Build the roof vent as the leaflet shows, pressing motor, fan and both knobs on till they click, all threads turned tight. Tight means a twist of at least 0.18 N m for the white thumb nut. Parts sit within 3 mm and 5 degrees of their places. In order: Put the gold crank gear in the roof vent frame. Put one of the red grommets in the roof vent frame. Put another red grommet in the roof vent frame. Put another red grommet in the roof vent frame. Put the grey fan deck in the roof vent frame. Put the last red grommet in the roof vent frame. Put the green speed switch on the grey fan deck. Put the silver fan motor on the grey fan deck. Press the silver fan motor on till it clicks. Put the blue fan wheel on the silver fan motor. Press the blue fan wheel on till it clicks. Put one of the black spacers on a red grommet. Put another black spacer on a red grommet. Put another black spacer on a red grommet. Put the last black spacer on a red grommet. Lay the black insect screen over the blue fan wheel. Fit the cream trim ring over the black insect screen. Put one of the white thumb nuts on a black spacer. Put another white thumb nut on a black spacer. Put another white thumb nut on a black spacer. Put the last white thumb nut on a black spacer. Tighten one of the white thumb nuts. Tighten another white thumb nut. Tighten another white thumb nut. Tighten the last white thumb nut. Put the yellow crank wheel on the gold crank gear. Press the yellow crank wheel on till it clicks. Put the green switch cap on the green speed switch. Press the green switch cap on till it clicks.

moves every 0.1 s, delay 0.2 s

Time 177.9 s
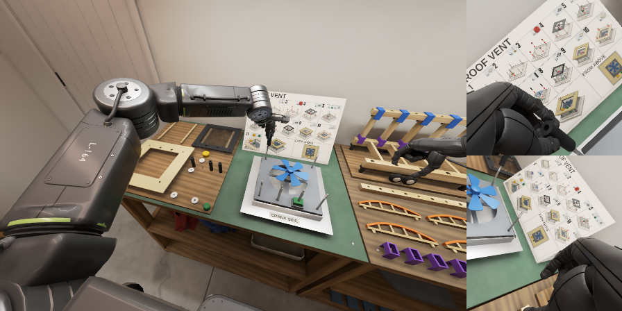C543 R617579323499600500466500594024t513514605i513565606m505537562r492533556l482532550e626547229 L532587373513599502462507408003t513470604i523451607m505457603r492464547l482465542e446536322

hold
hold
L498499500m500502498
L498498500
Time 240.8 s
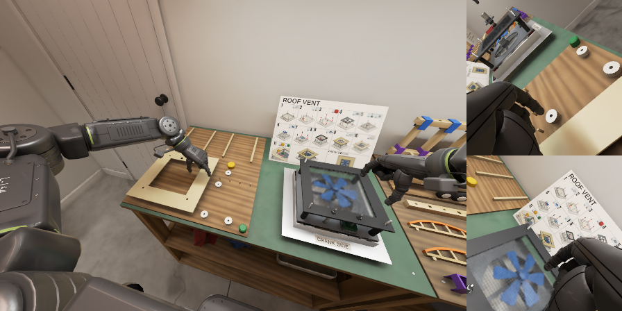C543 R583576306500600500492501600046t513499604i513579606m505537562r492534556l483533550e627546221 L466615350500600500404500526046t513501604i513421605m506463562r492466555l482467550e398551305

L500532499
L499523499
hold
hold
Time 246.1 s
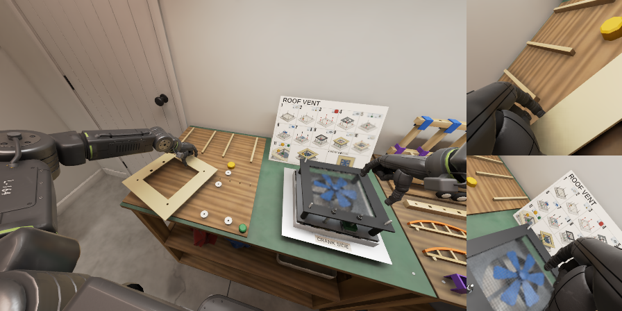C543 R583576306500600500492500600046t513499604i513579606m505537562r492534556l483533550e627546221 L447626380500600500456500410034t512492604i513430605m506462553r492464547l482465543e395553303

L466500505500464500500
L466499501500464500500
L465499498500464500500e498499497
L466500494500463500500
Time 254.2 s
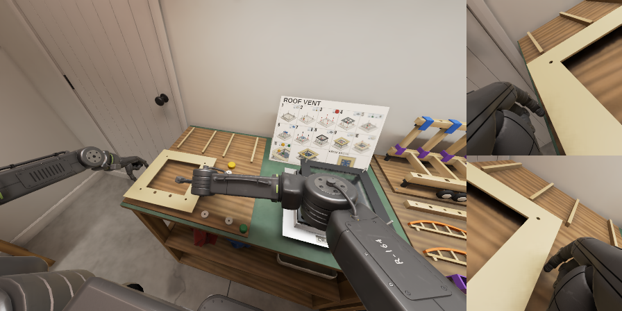C543 R472628343478597506526500597042t512502604i513577605m505536562r492534556l482533550e548575294 L400628360522597495479500402042t513498604i513424605m506463562r492466555l482467550e376558270

R498499500500500499500 L506498499500499501500
R496499500 L507498498
R496499500 L507499497
R495499500 L506499497
R496498499t501500501 L506497497
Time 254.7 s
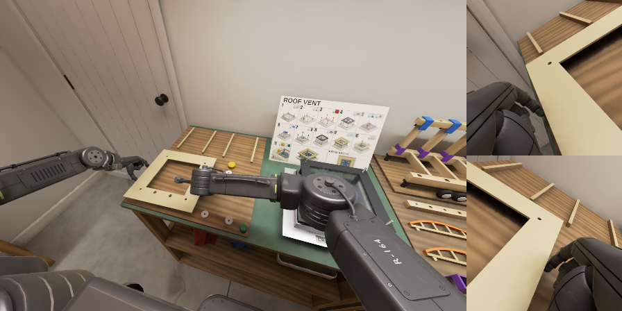C543 R471628343479597506526500597042t512502604i513577605m505536562r492534556l482533550e547574294 L401628360522598495480500402042t512498604i513424605m506463562r492466555l482467550e376558270

R497491499 L505491498t503501500
R499482498t504501501 L505482498
R505469497t506501500 L510469497t506501500
R513460495t506500500i502498500 L518459495
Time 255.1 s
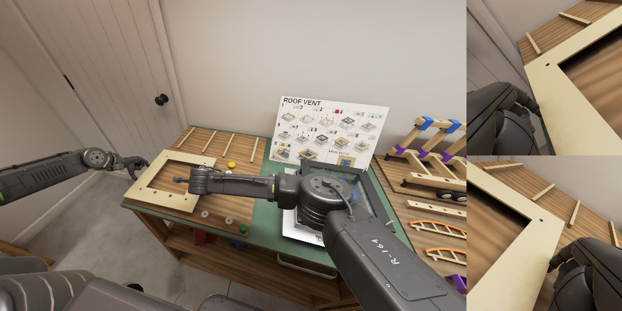C543 R471627343479598506526500597042t508502604i511577605m505536562r492534556l482533550e546574294 L403627359521598495480500402042t509498604i511424605m506463562r492466555l482467550e376558269

R527457492t504506501i502492501m500500499r500500499e528472506 L532457492t507501501i502500501
R540460489t504512501i502486501m500500497r500500497l501500498e542466504 L545460490501501500500t508500501
R550464487500501500500t504511501i502490501e548455502 L555464489t509500501i503500501
R555467486t504506500i502495500m500500497e552448497 L561467488t507498501e502500503
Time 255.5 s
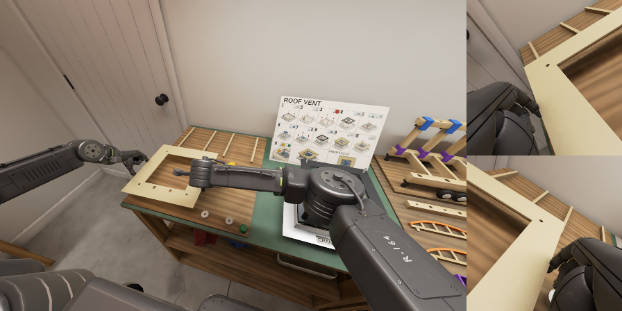C543 R474618342479598506526500597041t509502604i511575605m505537562r492534556l482533550e551570295 L406617359521598495480500402042t509498604i511424605m506463562r492466555l482467550e375558267

R557469485t504500500i502500500m500500497r500500498l500500498e551439491 L563468487t505489501i502509500m500500499r500500499l500500499e502495512
R558469485t504498500i502501500r500500498e549434485 L563469487500501499500t505481500i502518500m500500497r500500497l500500498
R558470484t504497500i502501500m500500498e544432479 L563470486t505478499i502521499
R559470484499501500500t504497500i502502500r500501499l500501499e545439473 L564471486t505485499i503514499m500500497l501500498
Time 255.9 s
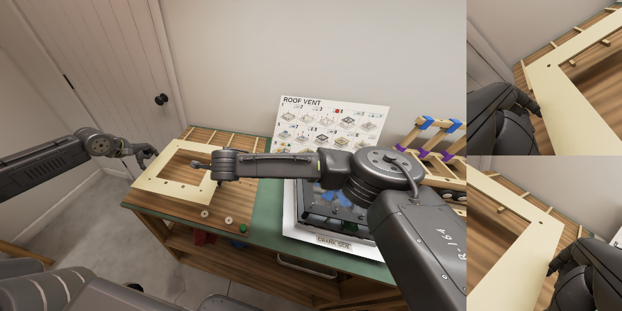C543 R490607339479597507527499596032t508509605i510571605m505537559r492534553l482533548e567554295 L422607356521598496479500402041t508497605i512425606m506463562r492466555l482467550e375558267

R559471484t505497500m500500501r500501500l500501500e547453469 L565471486t503498500i502503500m500500497r500500498l501499498
R560472485m500500502r500501501l500500501e549468466 L565472486t503506500i502496500r500500498
R560474485i502503500e551480463 L566474485500502500500t503509501i501493501m500500497r500500498l500500498
R561476485m500500502r500500501e550487460 L566476485t503510500i501493500r500500498l500500498
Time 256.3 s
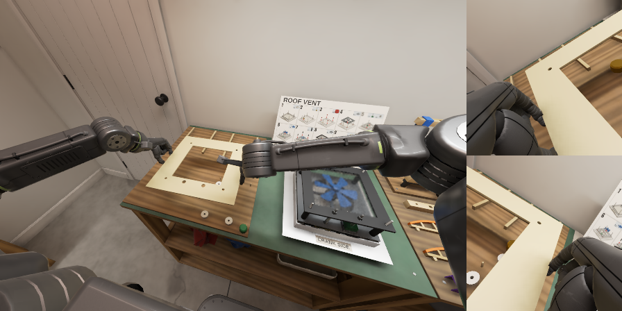C543 R508598335478597507528499596035t507507604i511572605m505537557r492534551l482534546e582536287 L441599352522598496479500402017t510480604i512439605m506463558r492466552l483467547e377555274

R561478484500500500500t505497500r500500501l501500501e550492456 L567479484t503509501i501493500r500499498l500499499
R562481483e549496453 L567481484t503508501i501495500m500500501r500499500e530480543
R563484483m500500501r500500501e547501450 L567484483t504506500i502495500m500500502l500500501e535480544
R563486483t505497501l500500501e544507447 L568487483t504505500m500500503r500500502l500500502
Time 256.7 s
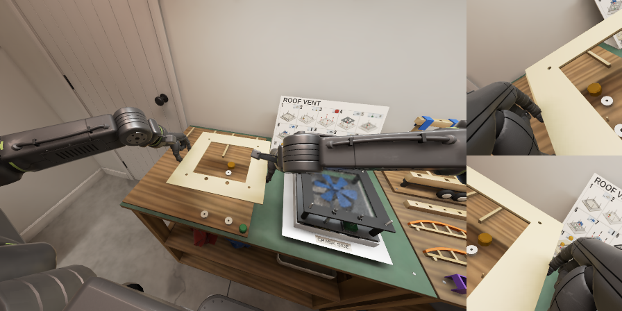C543 R529590330478597507528500596035t508507604i510573605m505537560r492534553l482533548e602530271 L462591348521598495478500402030t509489605i511431606m506463555r492466549l482466545e384547288

R564489483e542514445 L569489483l500501502
R564492483 L569492483t504504500i501497500m500500502r500500502
R564494483 L569494482m500500502l500500502
R564497483 L569497482t504504500r500500502
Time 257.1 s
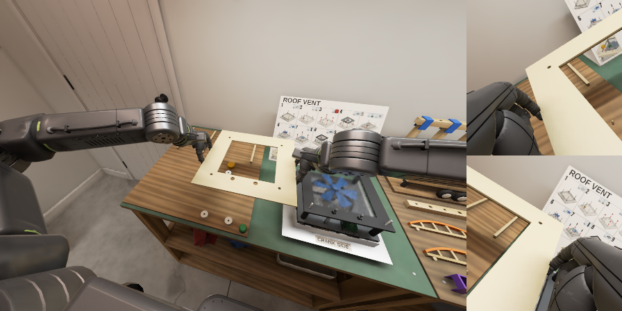C543 R549586325478597507528500596037t508505605i510573605m505536560r492534553l482533548e616533254 L482587344521598495478500403034t508492605i511428606m506463558r492466551l482467547e397541302

R564498483 L569498482e563484536
R564499483 L568498482i502497500m500500501e566486532
R564499482 L568499482e568487527
R564499482 L568499481e570483521
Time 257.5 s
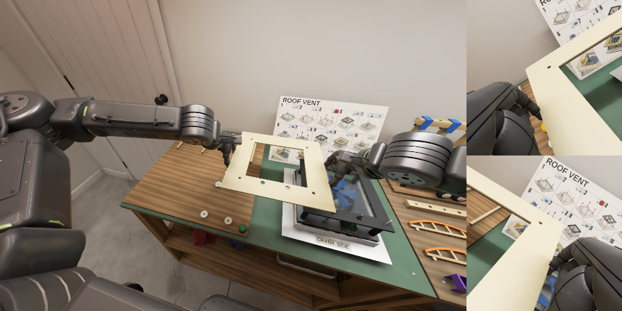C543 R567586321478597507528500596037t508505605i510574605m505536560r492534553l482533549e622538240 L500586340521598495478500403035t508493604i511428606m506463559r492466553l482466548e409537311

R563499483 L568499482e572480514
R563499483 L568499482e573482509
R563500483 L567499482e573481503
R561501483 L565502482e572483498
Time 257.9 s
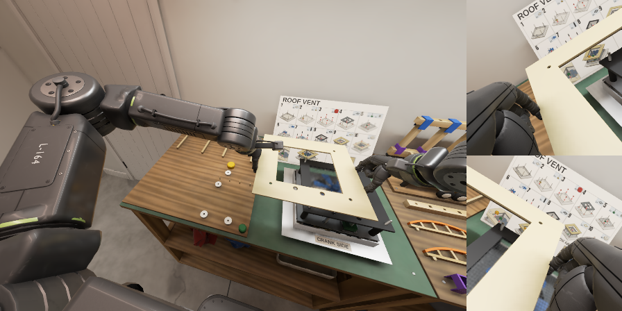C543 R587585316478597506528500596037t508505605i510574605m505536560r492534553l482533549e626545224 L520586335521598495478500403035t508493604i511427606m506463560r492466553l482466548e430532318

R553510485 L557511484e564493497
R542520488 L547521487e553504498
R526527492500500499500 L530527491
R513527496 L517526495
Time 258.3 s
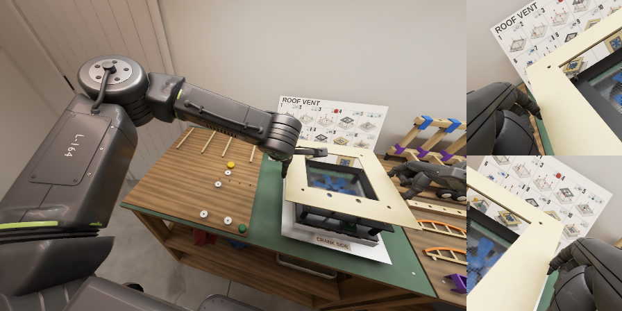C543 R608587311478597507528500596037t509505605i510574605m505536560r492534553l482533549e626552211 L541588330521598495478500403035t508493604i511427606m506463560r492466553l482466548e455527319

R503519498 L507519497
hold
hold
hold
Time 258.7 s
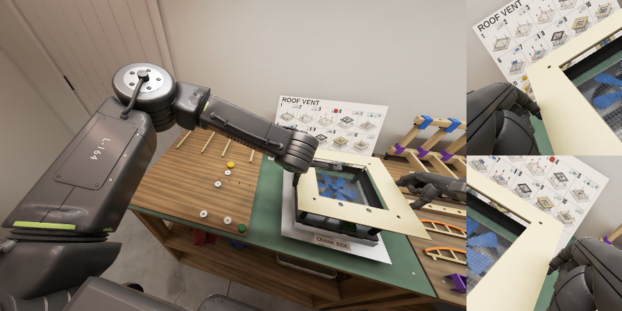C543 R614594310478597506529500596037t509505605i510574605m505536560r492534553l482533549e626553210 L547595329521598495478500403035t508493604i511427606m506463560r492466553l482466548e460530319

hold
hold
R496500500
R496501500502500500500 L499499498501500500500
R495502501503499501500 L499499498503500500500
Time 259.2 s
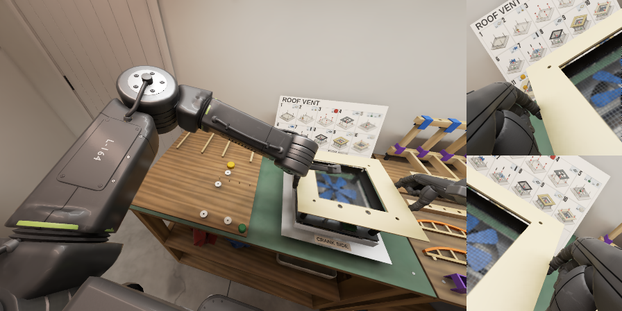C543 R614595310479597506529500596037t508505605i510574605m505536560r492534553l482533549e626553209 L547596329521598495477500403035t508493604i511427606m506463560r492466553l482466548e460531320

R495504501 L499500498
R496505500 L500502498
R496506500 L500505498
R496506500 L500506499
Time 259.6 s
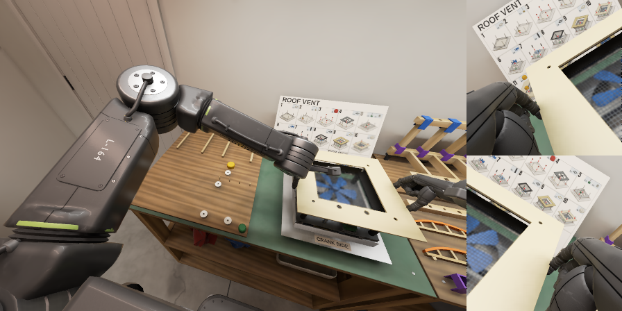C543 R614596310478597509528498596037t508505605i510574605m505536560r492534553l482533549e626554209 L547596329521598497478502403036t508493604i511427606m506463560r492466553l482466548e460531320

R496506500 L500507499
R496506500 L500506499
R496506499 L500506498
R496507499 L500507498
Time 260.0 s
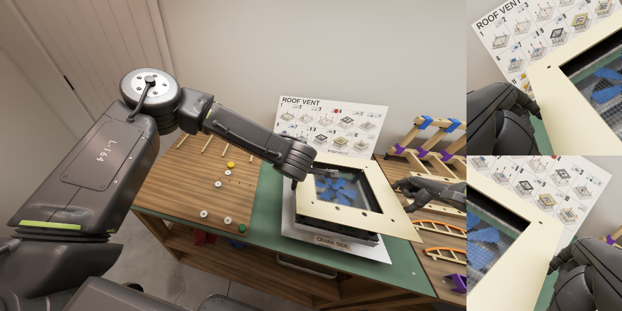C543 R614599310478597509528498596037t509505605i511574605m505536560r492534553l482533549e626554209 L547598329521598498478502403036t508493604i511427606m506463560r492466553l482466548e461532320

R497507499 L501507498
R496506499 L501506498
R496506499 L500506498
R496506499 L500506498
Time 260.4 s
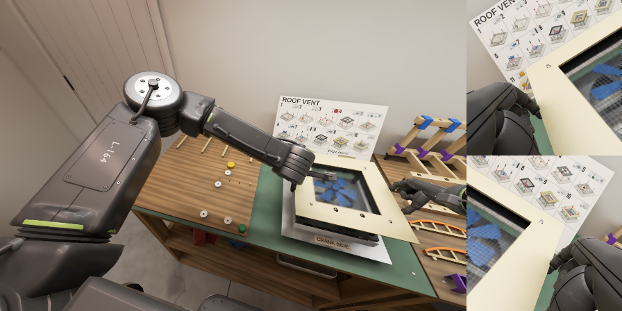C543 R614601310478597509528498596038t509505605i510575605m505536560r492534553l482533549e626554209 L547601329521598498478502403036t508493604i511426606m506463560r492466553l482466548e461534320

R496507499 L500506498
R496507499 L501506498
hold
hold
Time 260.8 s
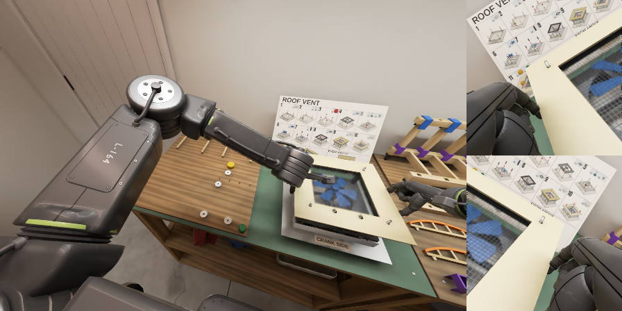C543 R614603310478597509528498596038t509505605i510575605m505536560r492534553l482533549e626554209 L547603329521598498478502403036t508494604i511426606m506463560r492466553l482466548e462535320

hold
L500500499
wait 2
R501500498t504498500r500500501 L496499500l500501501e500496499
R506499497t504497500i502501501m500500501 L491499501t505504500i502498500m500500501r500500501
R510498496t504495500i502503501l500500501 L487498502t504506500i501496500m499500502
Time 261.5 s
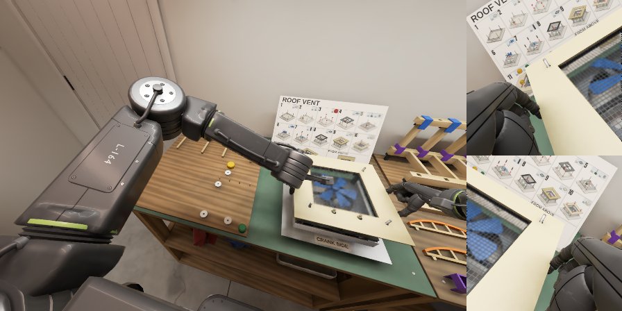C543 R614604310478597509528498596038t509505605i510575605m505536560r492534553l482533549e626554209 L547604329521598498478503403037t508494604i511426606m506463560r492466553l482466548e462535321

R512496495t502495500i501504500m500500502r500500501 L485496502t502506500i500495500r500500502l500500501
R509488496 L488487502t501504500
R505479498500499499500 L490478502500501501500m500500501
R501470504500494497500 L479470506501505502500
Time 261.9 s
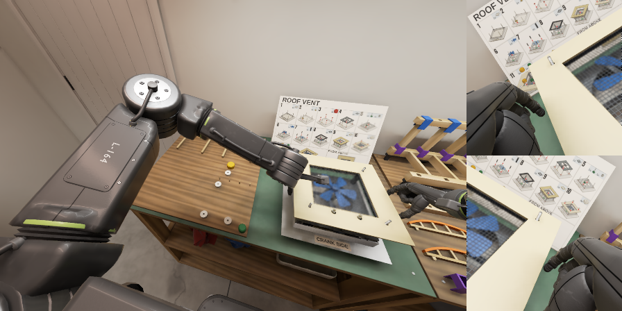C543 R617604309478597509528498596044t512500605i513578606m505536562r492534555l482533549e626555208 L543603330521598498477503403045t512500604i512421606m505463562r492466555l482467550e458534321

R499466509500487494500 L464468510501509504500e457479495
R497465515500479492500 L447468516502514505500e438478492
R496466519499474490500 L436471520503518506500
R495468521499472489500 L433474520503519507500
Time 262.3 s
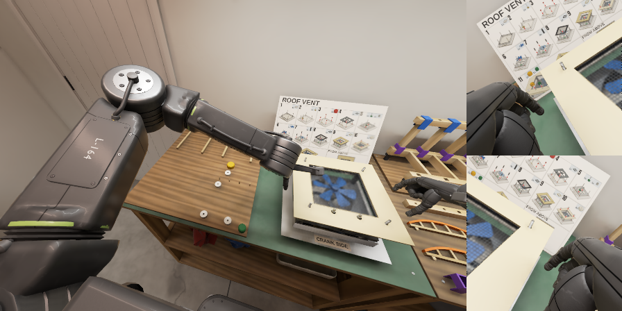C543 R618597310479598508523497597046t513499605i513579605m505536562r492534555l482533550e625554209 L538596331519598498474503404047t513501604i512420606m505463563r492466556l482467550e451530320

R496469521500471488500e500480533 L437476519503518507500
R496471520500472489500e498479532 L448481515502514506500
R497474518500475490500 L461485511502511504500
R498479514500480492500 L476491506501507503500
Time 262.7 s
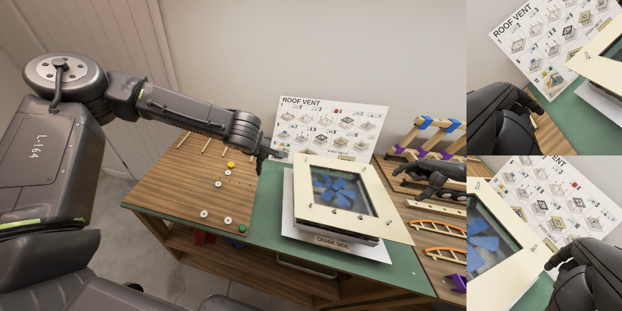C543 R618586317490600502490497600046t513499605i513579605m505536562r492534555l482533550e627548220 L517587338511599498454503411047t513501604i512420606m505463563r492466556l482467550e425525315

R498484510500485494500
R498490506500490496500
hold
hold
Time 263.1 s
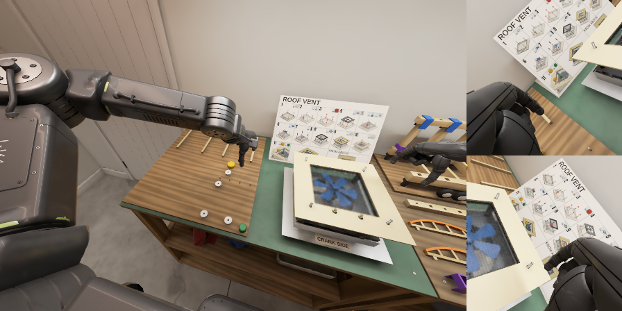C543 R618579321498600500470499596046t513499605i513579605m505536562r492534555l482533550e626543226 L510583340508600498447503415047t513501604i512420606m505463563r492466556l482467550e419525312

hold
hold
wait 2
R498499499 L498500500
L496500500
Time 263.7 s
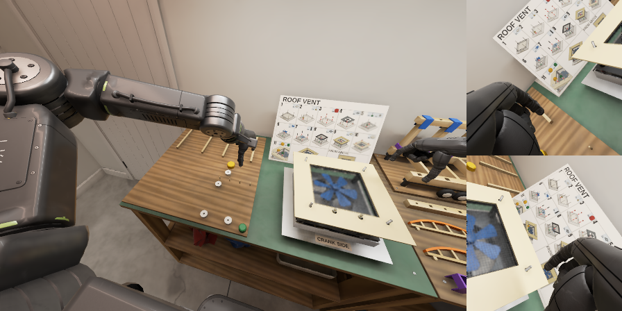C543 R618578322500600500466500594046t513499605i513579605m505536562r492534555l482533550e625543227 L509583340508600498447503415047t513501604i512420606m505463563r492466556l482467550e419525312

hold
R498499499
hold
hold
hold
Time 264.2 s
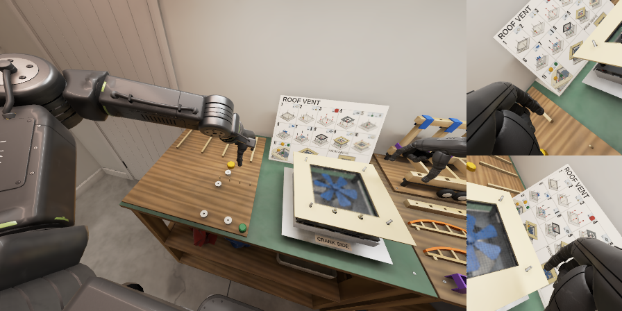C543 R618578322500600500466500594046t513499605i513579605m505536562r492534555l482533550e625543227 L508584341508600498447503415047t513501604i512420606m505463563r492466556l482467550e418525312

Lt500501500i501499500m500500501
Lt500503500i503496500m500499513
Lt500506499i505493499m499484532
Lt500508499i506492499m500459540
Lt500507499i505494499m501450528
Lm501464510
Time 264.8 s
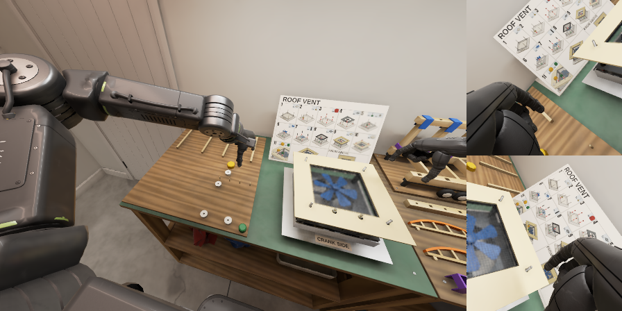C543 R617578322500600500466500594046t513499605i513579605m505536562r492534555l482533550e625543227 L508584341508600498447503415052t513504604i515416605m505462577r492466556l482467550e418525312

Lm501481501
Lm500493500
Lt500499500i500501500m500502500
L494505500500501500500t500494501i500506501m500510500
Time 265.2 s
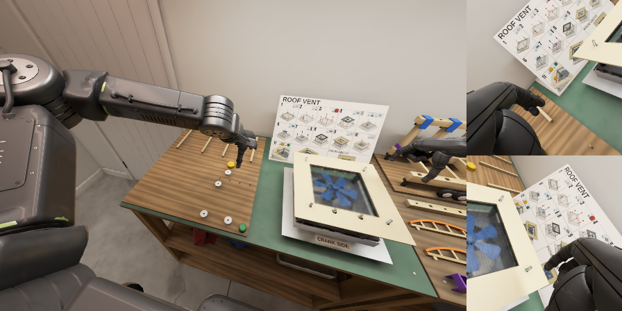C543 R617578322500600500466500594046t513499605i513579605m505536562r492534555l482533550e625543227 L508584341508600498447502415081t513511603i520411604m505413605r492466556l482467550e418525312

L487513502500503501500t500488501i500511501m500512500e490505499
L476525505501506502500t500485501i500510500m500512500
L465536509501508502500t500487500m500512500
L456546511502511503500t500488500i500506499m500512500
